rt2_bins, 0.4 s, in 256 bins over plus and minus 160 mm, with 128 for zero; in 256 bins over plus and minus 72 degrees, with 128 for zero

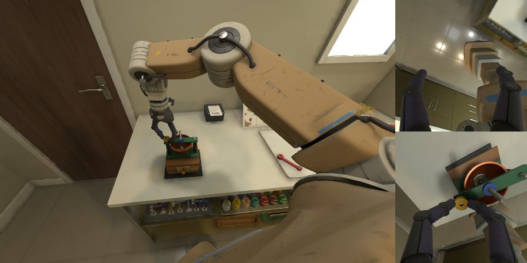R 498 -186 187, 0 0 -100, -85 -52 0, 19, tips 0 -18 145, 0 18 146. L 317 299 438, 0 0 -100, 0 -100 0, 126, tips 0 75 146, 0 -74 147. Base. Head -36 42. Camera 88 -48 592, 60 -44 -67, -58 -81 0

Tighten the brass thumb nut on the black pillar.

0 128 127 128 127 128 43 247 128 127 129 128 127 128 128 128 128 128 128 128 0 128 128 128 128 128 128 128 128 128 128 128
